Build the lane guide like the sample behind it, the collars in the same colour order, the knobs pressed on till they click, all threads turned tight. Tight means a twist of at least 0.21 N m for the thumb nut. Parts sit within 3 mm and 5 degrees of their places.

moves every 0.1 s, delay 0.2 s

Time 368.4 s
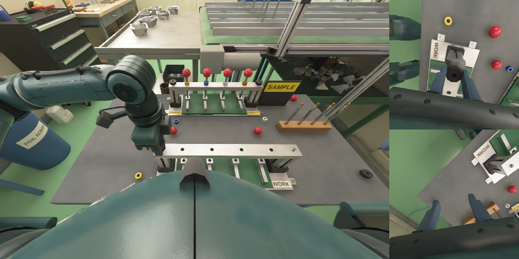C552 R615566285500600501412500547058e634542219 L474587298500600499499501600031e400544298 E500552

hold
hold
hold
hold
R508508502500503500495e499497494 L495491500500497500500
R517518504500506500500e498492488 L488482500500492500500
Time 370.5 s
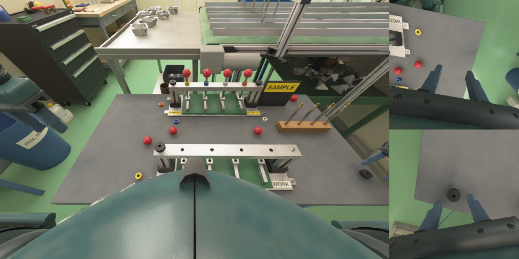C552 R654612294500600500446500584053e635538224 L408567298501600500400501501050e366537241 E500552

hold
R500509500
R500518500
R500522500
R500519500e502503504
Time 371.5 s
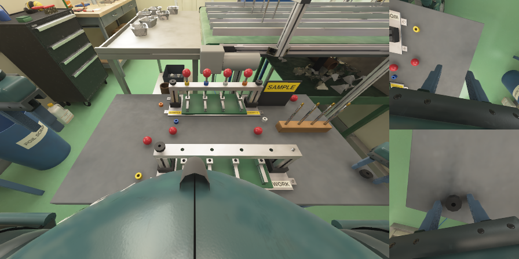C552 R654620294501600500446500584053e635539226 L407567298500600500400500498050e366537241 E500552

R500500500501500500460
R500500500500500500460
R500500500500500500460
hold
hold
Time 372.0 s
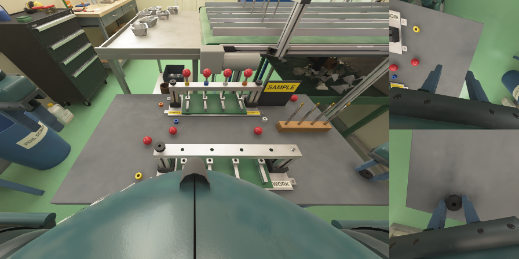C552 R654620294501600501446500584031e635539226 L407567298500600500400500498050e366537241 E500552

R499498500
R496491501
R490482502499500500500
R476477503499499500500
R461476504500498500500
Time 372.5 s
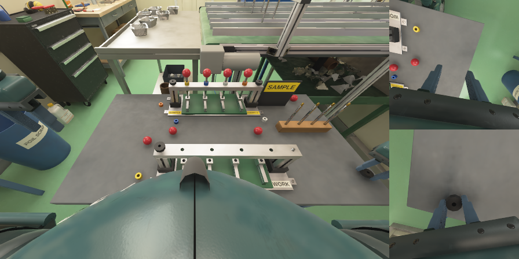C552 R653618294501600501446500584031e635538225 L407567298500600500400500498050e366537241 E500552

R451475505500498500500
R448474505500497501500
R447474505500497501500e501503501
R446473505e501504506
R447473505500498501500e502503512
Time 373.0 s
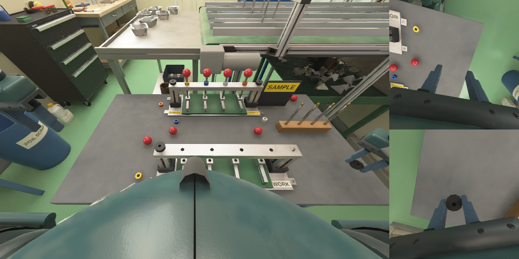C552 R631604296501600501443500582031e634537222 L407567298500600499400500498050e366537241 E500552

R447474505499497501500
R447474505500497501500
R447474505500498500500
R446473506500498500500
R447474506500497501500
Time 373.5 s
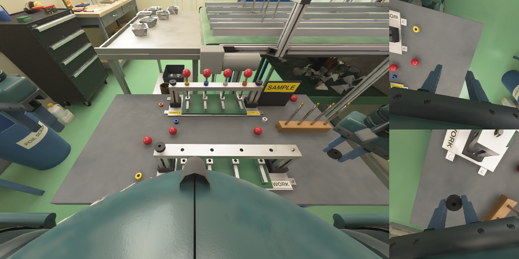C552 R599589298501600501439500579031e636539233 L407567298500600499400500498050e366537241 E500552

R450479505
R455486504500498501500
R470502503
R486514501
R497513500
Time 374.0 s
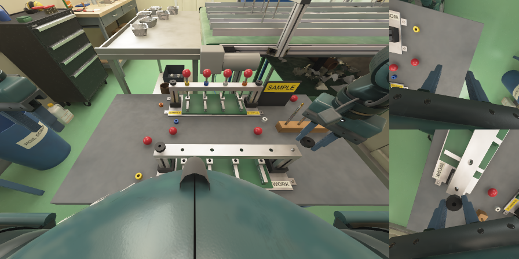C552 R576580300500600501436499577031e634538252 L407567298500600499400500498050e366537241 E500552

R500505500
hold
hold
R500501500
R500502500
R500503500
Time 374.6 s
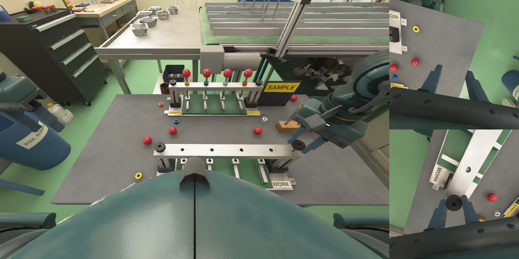C552 R574584300500600501436499577031e634538254 L407567298500600500400500498050e366537241 E500552

R501504501
R501506500
R500506500
hold
R500501500
